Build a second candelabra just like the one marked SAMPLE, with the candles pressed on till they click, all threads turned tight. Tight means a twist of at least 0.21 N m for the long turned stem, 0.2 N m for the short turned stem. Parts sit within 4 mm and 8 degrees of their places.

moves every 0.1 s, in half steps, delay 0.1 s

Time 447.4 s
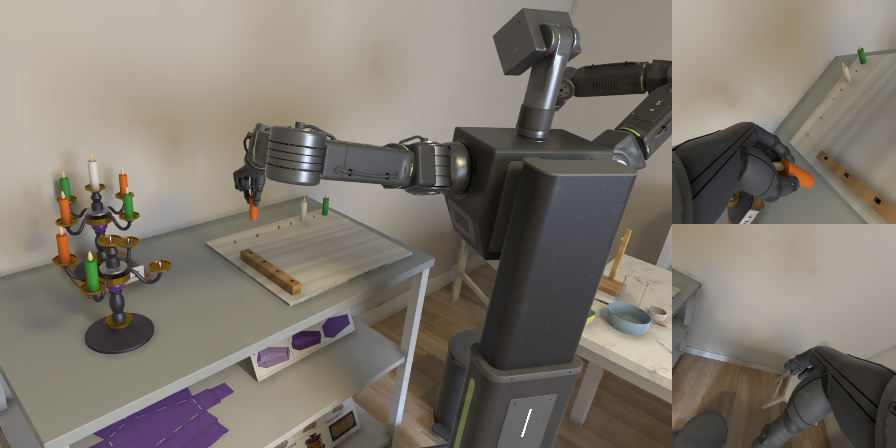C524 R649592634500600500475500597081t513490603i518589604m503590605r489590602l476588586e706534558 L457627548501600499552499415012t512474604i520449605m505449605r492465547l482465543e490566458

L429510408
L450508439t501482494r500499499
L474504466
L492500485
hold
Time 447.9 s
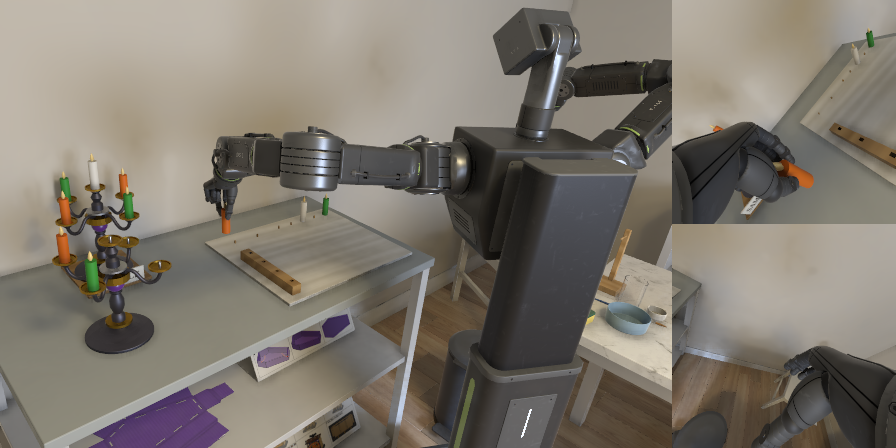C524 R649592634500600500475500597081t513490603i518589604m503590605r489590602l476588586e706534558 L445628532501600499552499415012t512474604i520449605m505449605r492465547l482465543e495566452

hold
hold
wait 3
L504498501
hold
hold
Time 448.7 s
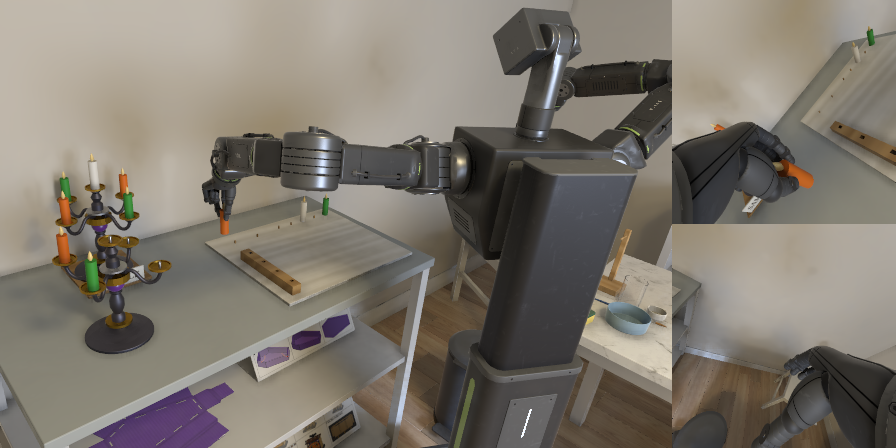C524 R649592634500600500475500597081t513490603i518589604m503590605r489590602l476588586e706534558 L444628531501600499552498415012t512474604i520449605m505449605r492464547l482465543e495566451

hold
hold
B498504500
B492513499
B487522499
L494502490 B486524499
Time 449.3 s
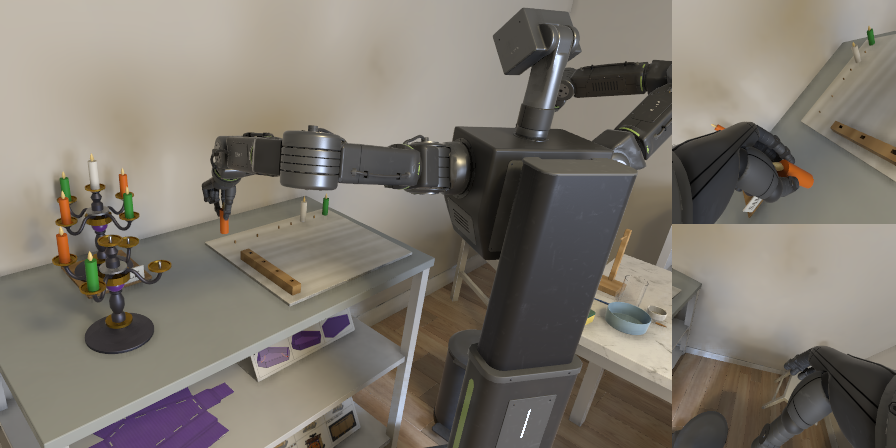C524 R648593633500600499475500597081t513490603i518589604m503590605r489590602l476588586e705534556 L444628531500600498552498415012t512474604i520449605m505449605r492464547l482465543e493566450

B491516500
hold
hold
hold
hold
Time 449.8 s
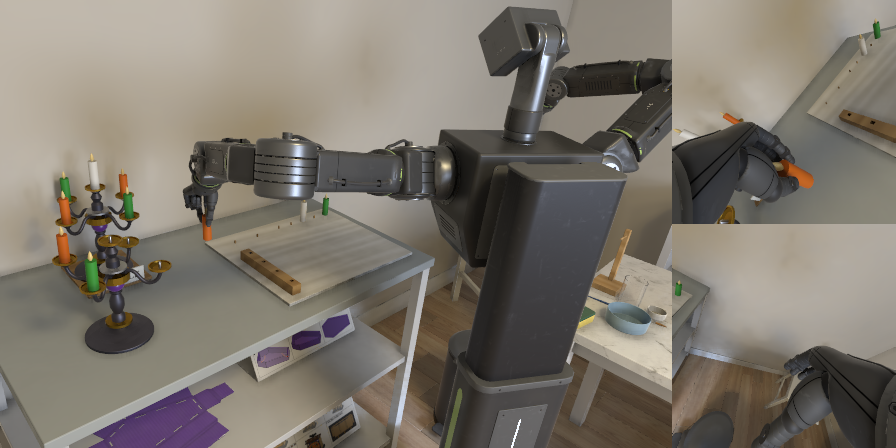C524 R641592626500600500475500597081t513490603i518589604m503590605r489590602l476588586e700534550 L437629524501600499552498415012t512474604i520449605m505449605r492464547l482465543e488566444

hold
hold
hold
hold
hold
